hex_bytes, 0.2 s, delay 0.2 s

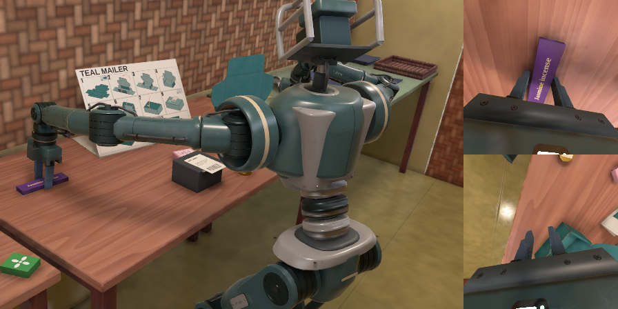R 251 542 1597, -15 98 16, -99 -15 -4, 30. L -480 710 1262, -5 100 -8, 75 -1 -66, 45. Base. Camera 723, 4 41 91, 99 -10 0

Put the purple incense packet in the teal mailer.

800800800800800800B96800800800800800800A63800800800
